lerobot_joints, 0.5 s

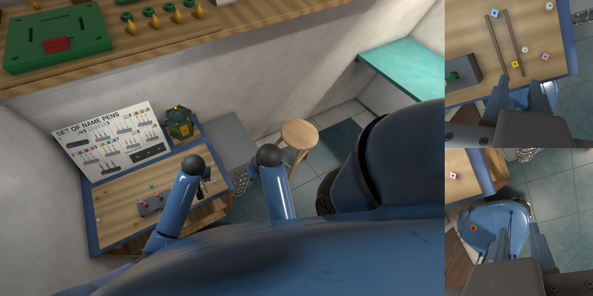R joints 9 -21 134 1 -108 -9, 311 -250 199, 10 0 -100, 0 -100 0, 28. L joints -40 3 102 -4 -95 18, 401 -41 148, 17 -6 -98, -37 -93 0, 28. Torso joints 768. Base. Camera 92 -24 927, 47 -18 -87, -35 -94 0
{"right_j1.pos": 9.2, "right_j2.pos": -20.8, "right_j3.pos": 134.0, "right_j4.pos": 0.9, "right_j5.pos": -107.7, "right_j6.pos": -8.7, "right_grip.pos": 29, "left_j1.pos": -40.4, "left_j2.pos": 3.3, "left_j3.pos": 101.6, "left_j4.pos": -3.5, "left_j5.pos": -95.5, "left_j6.pos": 18.3, "left_grip.pos": 29, "t1.pos": 767.8, "forward.pos": 0.0, "left.pos": 0.0, "turn_left.pos": 0.0}

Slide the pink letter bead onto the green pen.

{"right_j1.pos": 9.1, "right_j2.pos": -20.9, "right_j3.pos": 134.1, "right_j4.pos": 0.9, "right_j5.pos": -107.7, "right_j6.pos": -8.6, "right_grip.pos": 29, "left_j1.pos": -45.0, "left_j2.pos": 11.3, "left_j3.pos": 75.3, "left_j4.pos": -2.8, "left_j5.pos": -76.5, "left_j6.pos": 14.7, "left_grip.pos": 29, "t1.pos": 767.8, "forward.pos": -0.1, "left.pos": 0.1, "turn_left.pos": 0.0}
